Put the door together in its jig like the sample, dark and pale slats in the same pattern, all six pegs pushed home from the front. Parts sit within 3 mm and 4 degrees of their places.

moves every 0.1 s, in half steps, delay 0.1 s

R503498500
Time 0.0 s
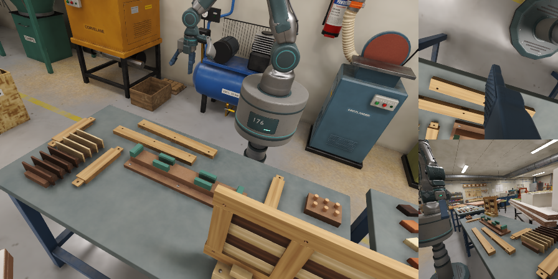C539 R490630543500600500592500461090e555498532

B500498500
B498491500
B496482500
B495472500
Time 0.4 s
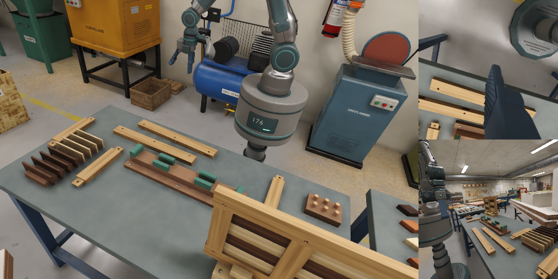C539 R488630544500600501592500461090e554498533

B493463500
B491455500
B490449500
B489443500
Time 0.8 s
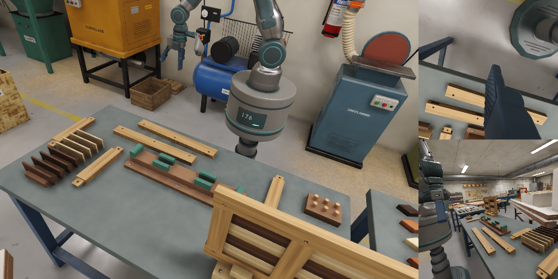C539 R474630554500600501592500461090e541498541

B488437500
B488433500
B487431500
B487430500
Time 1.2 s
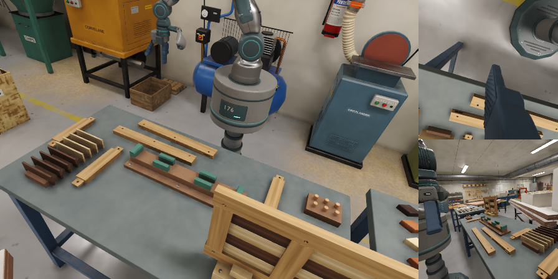C539 R451630569500600501592500461090e520498556

B487430500
B487431500
B487434500
B488438500
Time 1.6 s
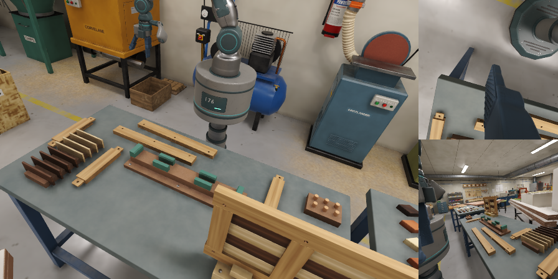C539 R423630587500600500592500461090e489498576

B489443500
B490449500
B492456500
B493464500
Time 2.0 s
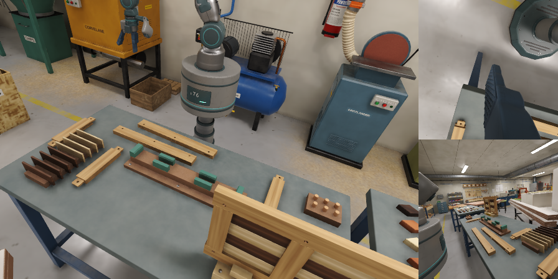C539 R407630599500600500592500461090e474498586

B495472500
B496481500
B498491500
hold
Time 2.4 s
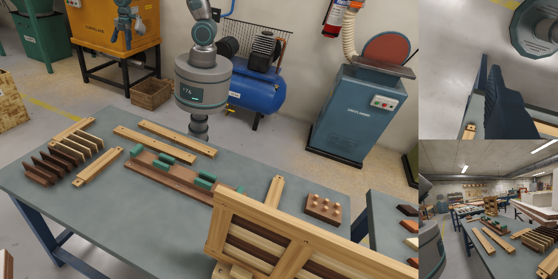C539 R397630605500600500592500461090e463498594

hold
hold
hold
hold
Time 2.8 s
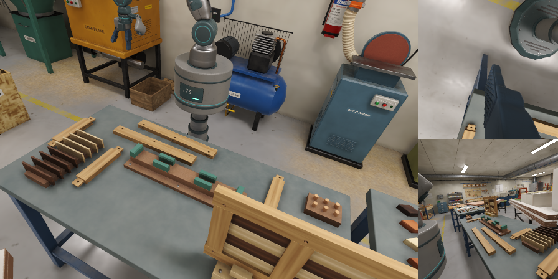C539 R398630605500600501592500461090e463498594

hold
hold
R508506475500508500500
R515514449502516499500
R522522423500522497500
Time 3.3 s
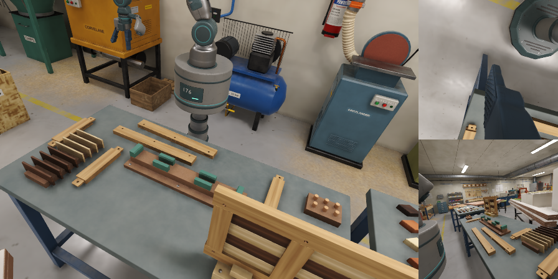C539 R398631603500600500591500459090e463498593

R529526409500526497500
R534528402502528499500
R538528401502530499472
R539528403499530498500
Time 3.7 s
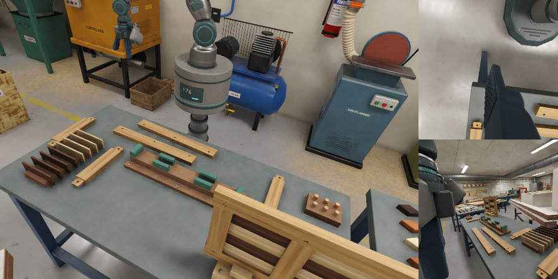C539 R403636585502600502582500443090e462498585

R539528403499530498500
R540530400499530498500
R537528400500530500500
R538530401500528500500
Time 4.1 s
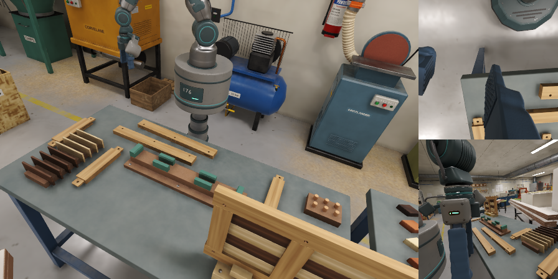C539 R411644561503600503566500425062e460501572

R539528403500528500500
R542528403498530501500
R541528402498530501500
R542530403498530501500
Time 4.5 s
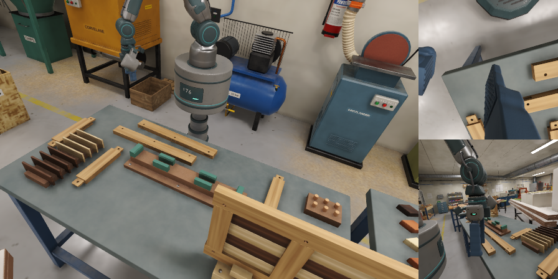C539 R419650540503600503548502412062e459504559

R541530402498530501500
R541530402498530501500
R542528403498530501500
R543530405498530501500
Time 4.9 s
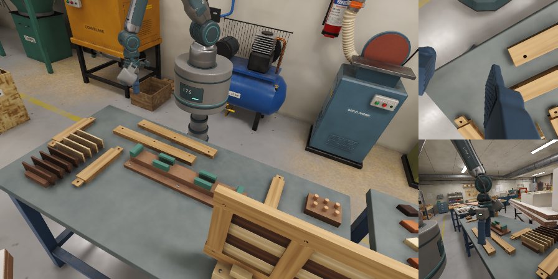C539 R428657520503600504527503404062e460510544

R545530403498530501500
R545532403500530503500
R546532405500530503500
R545532406497530503500
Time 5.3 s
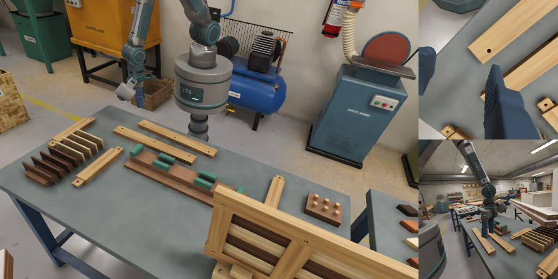C539 R437664499502600504505504400062e464517530

R545532406497532503500
R543532408497534503500
R543534410497536503500
R541534417494536502500
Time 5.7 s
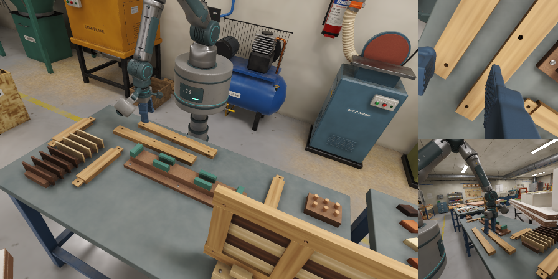C539 R446671480501600503481503402062e469526517

R537536425494534502500
R530536445496528501500
R519534463497518500500
R509520485497508500500
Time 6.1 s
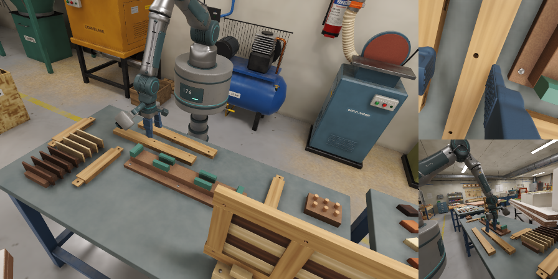C539 R453678466500600501461501408062e473532510

hold
hold
hold
hold
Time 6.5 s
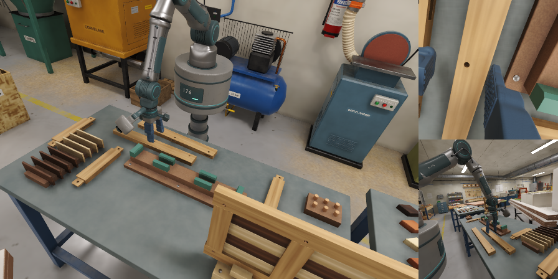C539 R454681464500600500458500409062e473535508

hold
hold
R500496503
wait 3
R497510500
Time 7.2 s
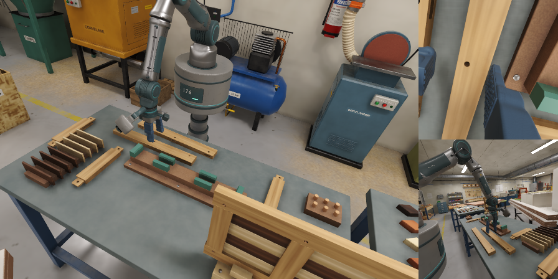C539 R454681464500600500458500409062e473534508

R493522498
R492526499
R492524499
R496530501
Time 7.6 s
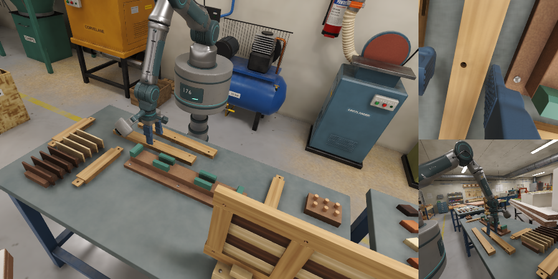C539 R452686464500600500458500409062e471539506

R498534501
R501532504
R502522506
R502512506
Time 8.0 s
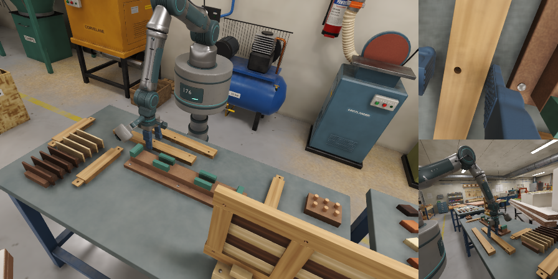C539 R452693464500600500458500409062e470544503

hold
R501498502
R501496502501500502474
hold
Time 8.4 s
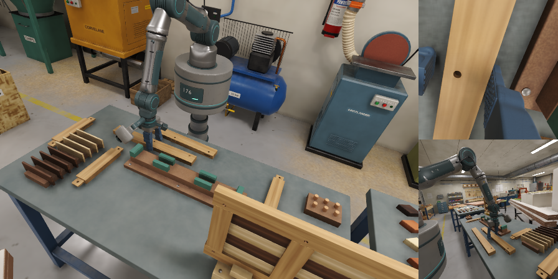C539 R452694464500600500458500409062e470545503

hold
R501498502
hold
hold
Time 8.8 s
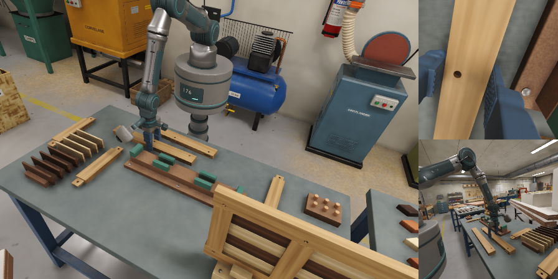C539 R452694464499600500458500409049e470544503

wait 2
R500476500
R503452497
R514432483
R530426467
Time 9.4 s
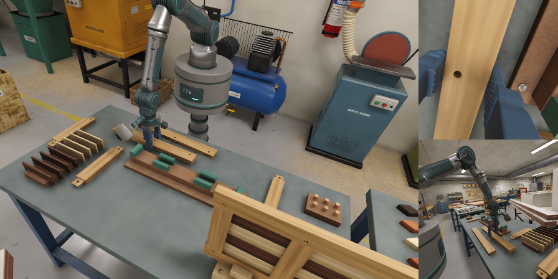C539 R452688464499600500458500409049e472539506

R545426448
R554432437
R560440428502500499500
R563450422
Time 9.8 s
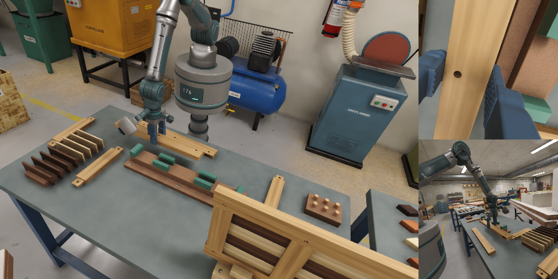C539 R462674452499600501458500409049e482533506

R565464418
R569478417
R569488414
R569492414
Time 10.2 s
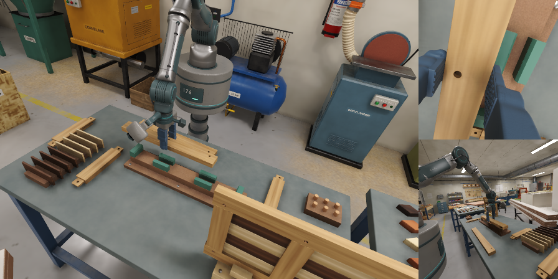C539 R474668437499600501457501410049e489536502

R568498418497500497500
R564504424
R550512441497498500500
R534516462
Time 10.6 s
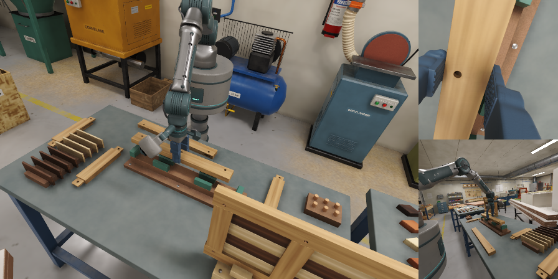C539 R490668417500600501457501410049e499550493

R514510483
hold
hold
hold
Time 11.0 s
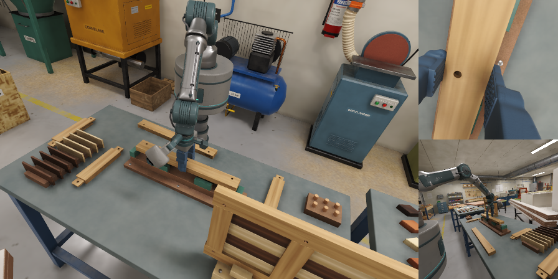C539 R493671413500600500458500409049e500553492

R500496503
hold
R498496501
R497500500500502500500
R498504501
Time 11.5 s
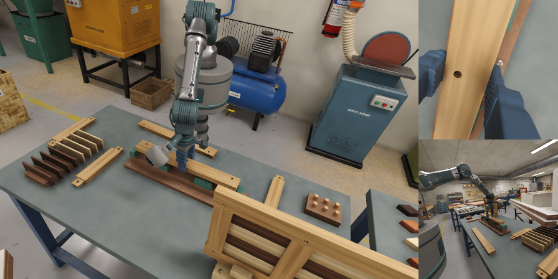C539 R493671413500600500458500409049e500553492

R498506504
R498506504
R498506504
R500506503
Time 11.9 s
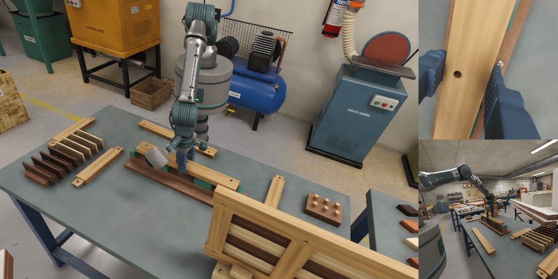C539 R493673413500600500457500410049e500554491

hold
hold
R500496503
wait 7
R500496503500500500510
hold
hold
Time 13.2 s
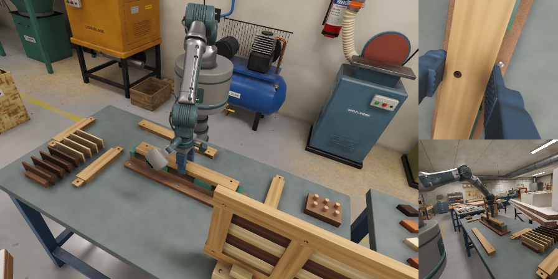C539 R493674413499600500457500410049e500555491

hold
hold
R497484500
R496468498498500501500
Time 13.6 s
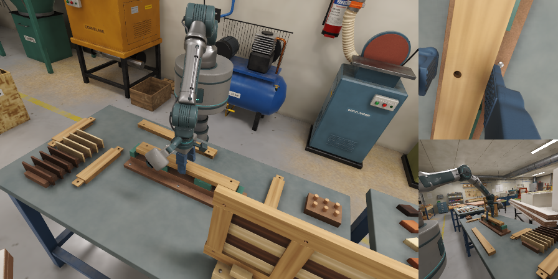C539 R493674413499600500457500410059e500555491

R497454490492500499500
R499450486483498498468
R498454478473498496500
R499464477468498495500
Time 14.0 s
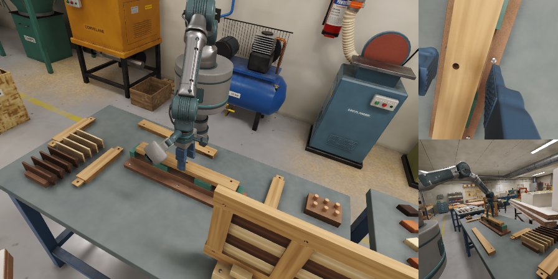C539 R493665410500600492458493410056e499546495

R503474485466498497500
R507478496466500500500
R510480510467500501500
R513482523468502503500
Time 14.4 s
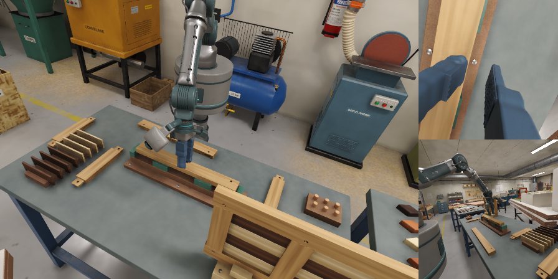C539 R494660407502595468458471414027e499536501

R514486533471504506500
R516490539472504507500
R520496540471504509500
R519500542472506513500
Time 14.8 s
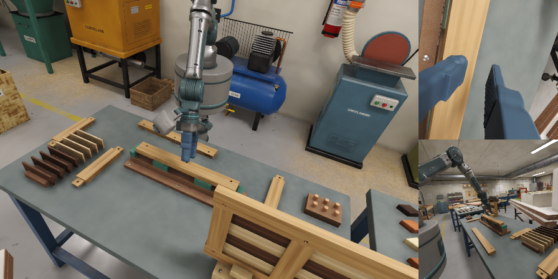C539 R497658414497585448458452423027e503528506

R516508541473508514500
R513514538474508516500
R512520534473508517500
R511520530474508519500
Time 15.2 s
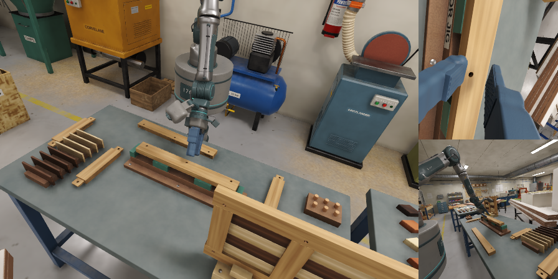C539 R501661421486572433461433437027e510529505

R509520524472506520500
R505518519471504521500
R503516516471504521500
R499512511471506521500
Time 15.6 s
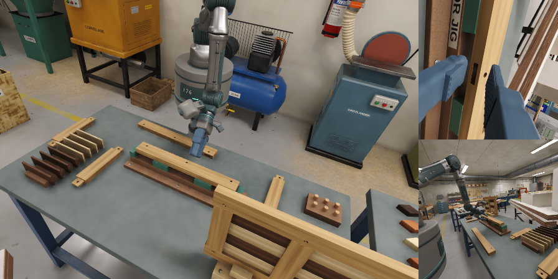C539 R503665426475557422468419451027e517537500

R496508508469506523500
R495506504469504523500
R494504502470504520500
R493502504470504520500
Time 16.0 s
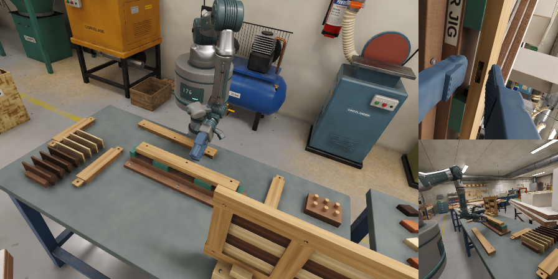C539 R503668427465534413480406471027e524552494

R492500506471504521500
R492500506471504521500
R493500504476502518500
R493500504482502512500
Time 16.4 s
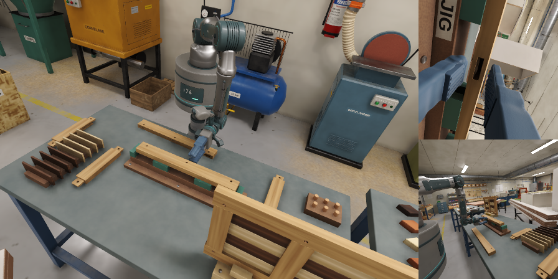C539 R501669427458507409496400494027e528572489

hold
hold
hold
hold
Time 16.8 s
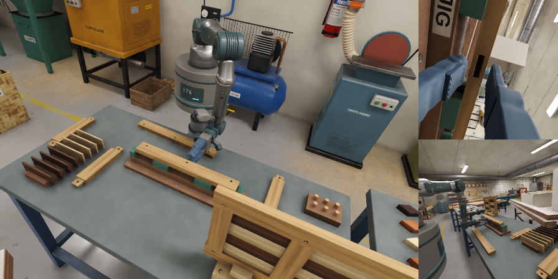C539 R501669427457500410500400500027e528575488

R496498493
R492500484
R485500469498502501500
R480498460
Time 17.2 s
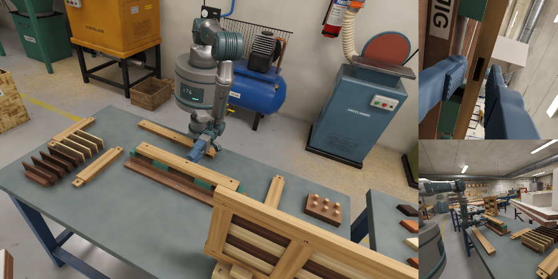C539 R499669424457500410500400501027e526576488

R480498460500500500500
R483500470
R489500486
hold
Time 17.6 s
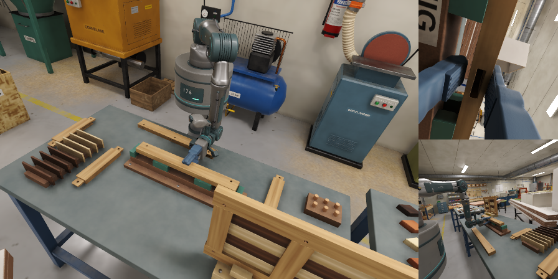C539 R496670417457499410500400501027e522577487

R500496503
R500496503500500500485
hold
hold
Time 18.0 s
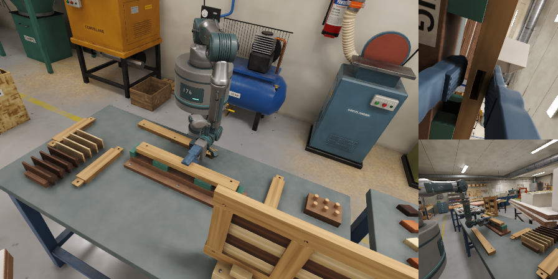C539 R496669417457500410500400500023e522576487

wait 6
R498494501
hold
hold
hold
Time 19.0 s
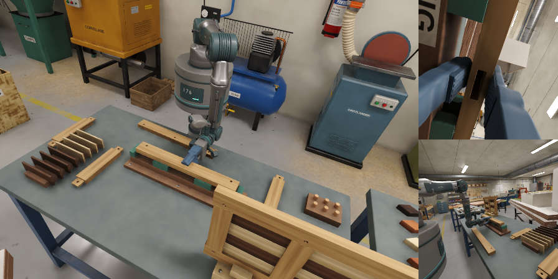C539 R496669416457500410500400500022e522576487

R497476500503498497500
R495462494508496494500
R490464485518494490500
R488478479525492487500
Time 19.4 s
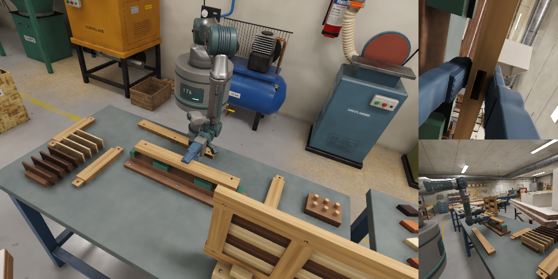C539 R495665415459505409497400496022e521570488

R488488479531490485500
R489494480533488483500
R489498480533488483500
R489498480532490482500
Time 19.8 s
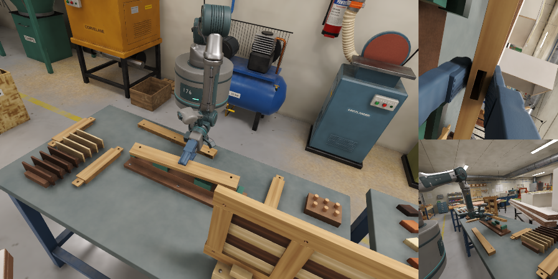C539 R493664410468530410488405472022e514554491

R490498482533490480500
R490500482533490480500
R490500485532490482500
R493502488532492482500
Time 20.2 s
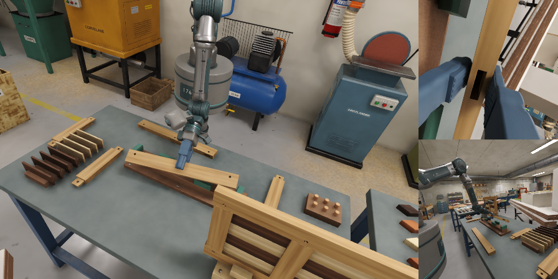C539 R490665405482558420478419446022e504542497

R494502492534494482500
R495502494534494485500
R496500498537494488500
R498498501536494491500
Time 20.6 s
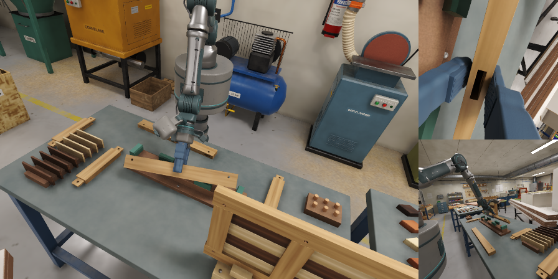C539 R489667404493578438473438426022e499539499

R503492503536496494500
R505492506537498498500
R503490510537502501500
R504492517535504502500
